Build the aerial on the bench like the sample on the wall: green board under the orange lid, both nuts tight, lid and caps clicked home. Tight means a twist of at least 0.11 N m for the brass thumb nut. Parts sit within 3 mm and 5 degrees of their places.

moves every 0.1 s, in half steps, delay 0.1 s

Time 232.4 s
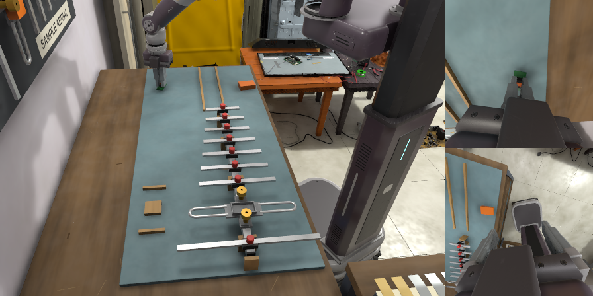C538 R562601571501600500585499553094e601487560 L447654545500600501402500522010e500557523

L552474393500524500500
L555478378499528498500
L556480375499528498500
L556482375499528498500
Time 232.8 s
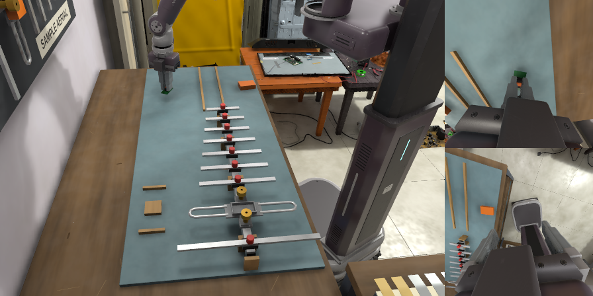C538 R562601571501600500585499553094e601487560 L456649525499600501407499537010e499538513

L558482376499530498500
L557482377499530498500
L556482375497528499500
L556482375497528499500
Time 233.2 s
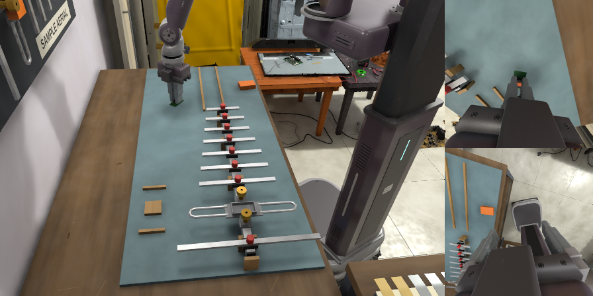C538 R562601571501600500585499553094e601487560 L466646499500600501417499555010e501528497

L556482375499530498500
L556482375499530498500
L556484375499528498500
L556484375497528499500
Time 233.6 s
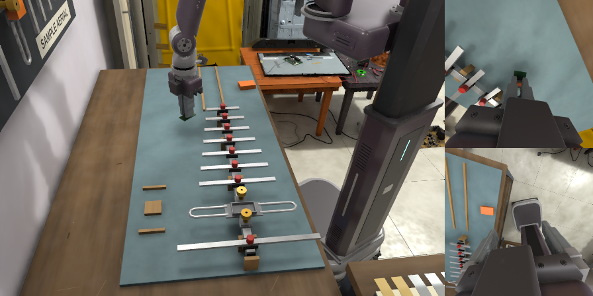C538 R562601571501600500585499553094e601487560 L477642473500600501430499571010e506522479

L555484373497528499500
L555484373497530499500
L555484373499530498500
L555486373499530498500
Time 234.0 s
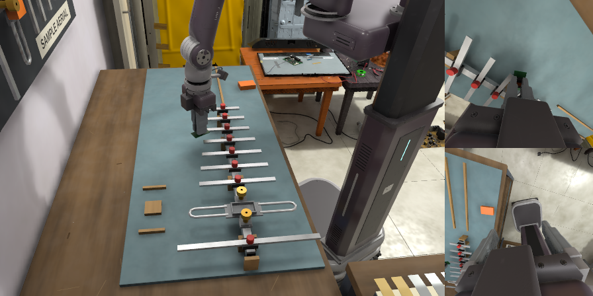C538 R562601571501600500585499553094e601487560 L488639448500600501446499584010e514519461

L553486374498528501500
L555486373498530501500
L555486373497530499500
L555486373497530499500
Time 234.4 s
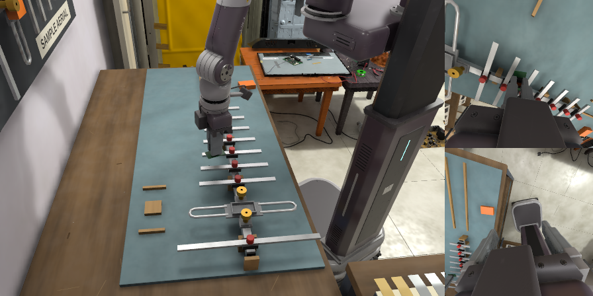C538 R562601571501600500585499553094e601487560 L499637422500600501465499594010e524519445

L553486374499528498500
L553488379499526498500
L545496397497520499500
L534508423498512501500
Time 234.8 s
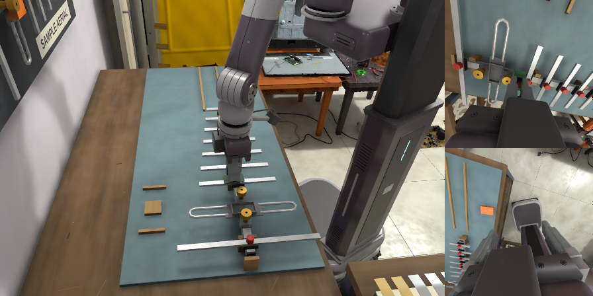C538 R562601570501600500585499553094e601487560 L510634396500600501484499599010e534524433

L519524456
L510536481
L504526495
L500512500
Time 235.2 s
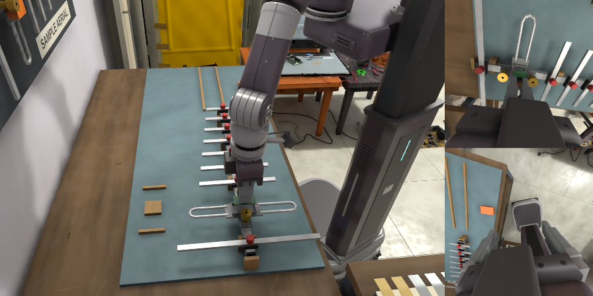C538 R562601570501600500585499553094e601487560 L514638385500600501490499599010e538533428

hold
L501498502
hold
hold
hold
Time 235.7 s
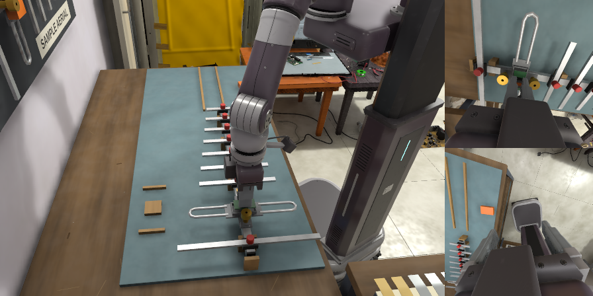C538 R562601570501600500585499553094e601487560 L514640385500600500490500599010e538534428

hold
L500498504
hold
L500498504
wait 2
L501498502
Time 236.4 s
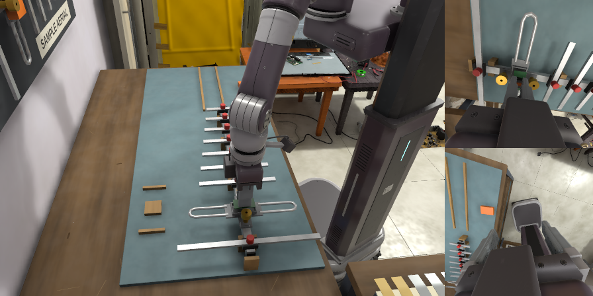C538 R562601570501600500585499553094e601487560 L514640385500600500490500599010e538534428

L500502500
L500506500
L500510500
L500512500
L500512500
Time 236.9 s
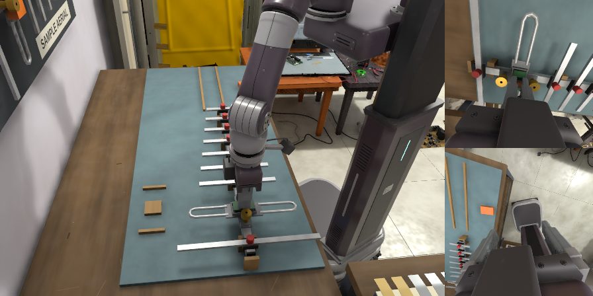C538 R562601570501600500585499553094e601487560 L514642385500600501490499599010e538536428

L501510502
L499508503
hold
hold
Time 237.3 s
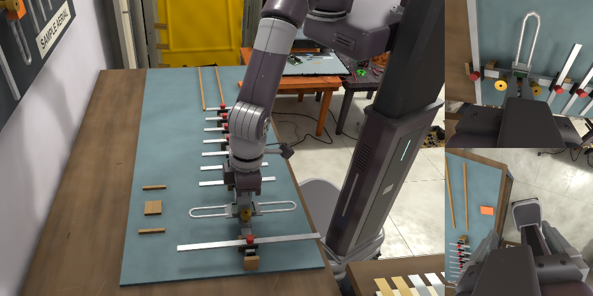C538 R562601570501600500585499553094e601487560 L513644385500600500490500599010e537538427

hold
hold
hold
L501498502
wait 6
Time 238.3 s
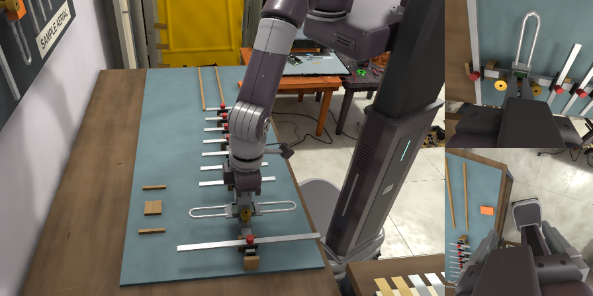C538 R562601570501600500585499553094e601487560 L513644385500600500490500599010e537538427

hold
L501498502500500500510
hold
L501500502
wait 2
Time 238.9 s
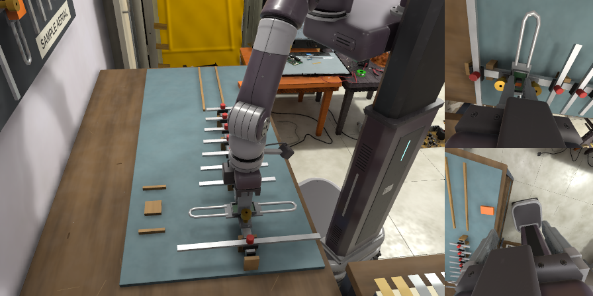C538 R562601570501600500585499553094e601487560 L513644385500600501490500599020e537538427

hold
L502494504
L502470504
L500446504498500501540
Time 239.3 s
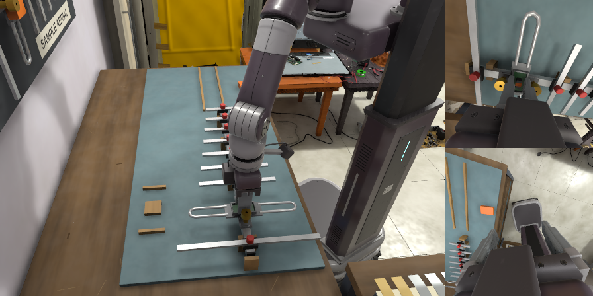C538 R562601570501600500585499553094e601487560 L513644385500600500490500599020e537538427

L500440513500502500540
L502450529500504500540
L503470557500512500516
L503492587502522499500
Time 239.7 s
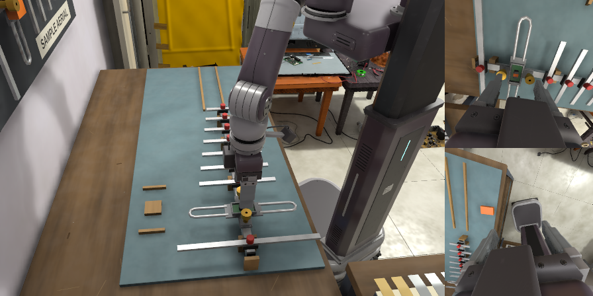C538 R562601570501600500585499553094e601487560 L513634387500600500491500600068e538527430

L504502614502530499500
L504506631502532499500
L504506639500534500500
L506506638502536499500
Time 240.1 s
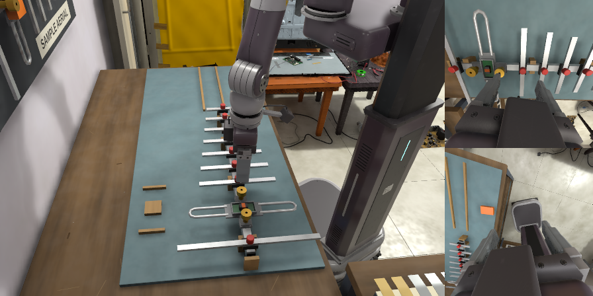C538 R562601570501600500585499553094e601487560 L514634408500600499509501600075e535517438

L506506635502536499500
L505506636502536499500
L505506636503534501500
L506506638503536501500
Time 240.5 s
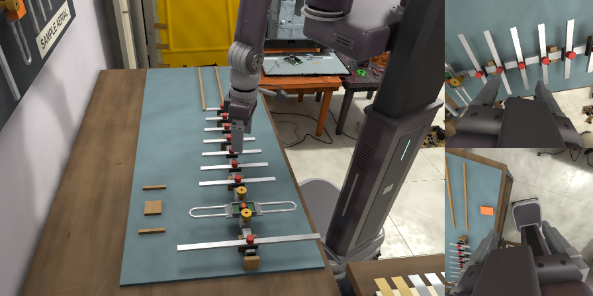C538 R562601571501600500585499553094e601487560 L515635436500600499534501594075e529512450

Re500498500 L506506635502536499500e476502587
Re498500501 L505508636502536499500e495508609
Re498500501 L506508635500534500500e505510615
Re499500503 L508508634500534500500e508510616
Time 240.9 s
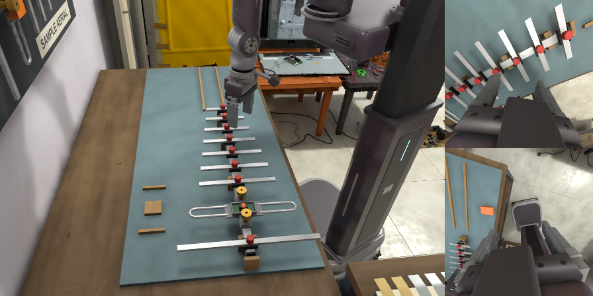C538 R562601571501600500585499553094e601487560 L515637464500600500556500583075e525511469

Re499500503 L507506632500536500500e512510616
L504506630499536498500e516510614
Re500502500 L507508619499532498500e529512605
Re498500501 L509510611500530500500e539516595
